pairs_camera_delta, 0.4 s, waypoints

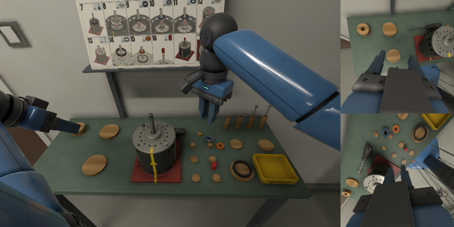R 111 7 470, 5 77 64, 69 43 -58, 22. L -305 35 459, 24 28 93, 94 18 -29, 66. Base. Camera 1314, -5 -77 -64

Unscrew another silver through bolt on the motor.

R: position x=-120 y=+54 z=-5 rotation rx=+0.7 ry=+11.0 rz=+9.4 | L: position x=+0 y=+0 z=+0 | base forward=+0 left=+0 turn_left=+0.0
